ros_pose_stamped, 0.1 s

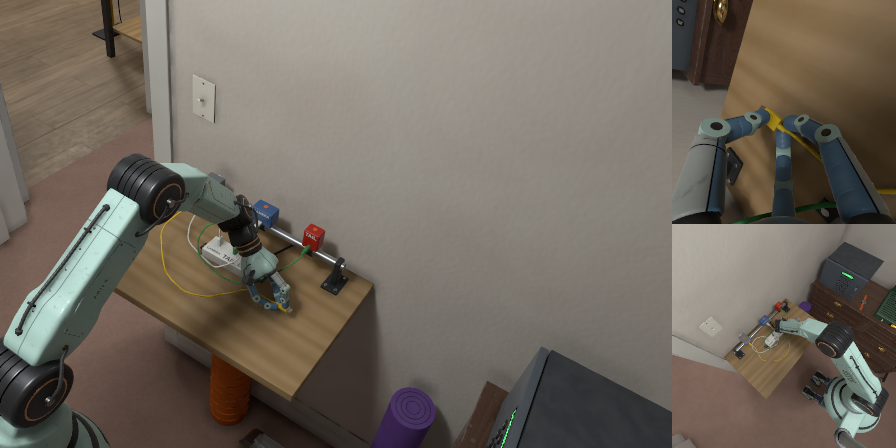R 514 -166 29, -6 -62 -78, 7 78 -63, 14, tips 0 -27 146, 8 3 147, -8 4 147. Base. Camera -295 -591 1150, 69 27 -67, 49 -85 16
pose: {position: {x: 0.5144, y: -0.1662, z: 0.0294}, orientation: {x: -0.044, y: -0.942, z: 0.331, w: 0.019}}
gripper: {position: 0.0136}
thumb: {thumb_x: 0.0000, thumb_y: -0.0268, thumb_z: 0.1465}
index: {index_x: 0.0077, index_y: 0.0034, index_z: 0.1473}
middle: {middle_x: -0.0083, middle_y: 0.0038, middle_z: 0.1468}
base: {forward: 0.0000, left: 0.0000, turn_left: 0.000}

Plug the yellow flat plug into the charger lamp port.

pose: {position: {x: 0.5145, y: -0.1662, z: 0.0294}, orientation: {x: -0.044, y: -0.942, z: 0.331, w: 0.018}}
gripper: {position: 0.0098}
thumb: {thumb_x: 0.0000, thumb_y: -0.0219, thumb_z: 0.1465}
index: {index_x: 0.0071, index_y: 0.0037, index_z: 0.1469}
middle: {middle_x: -0.0071, middle_y: 0.0038, middle_z: 0.1462}
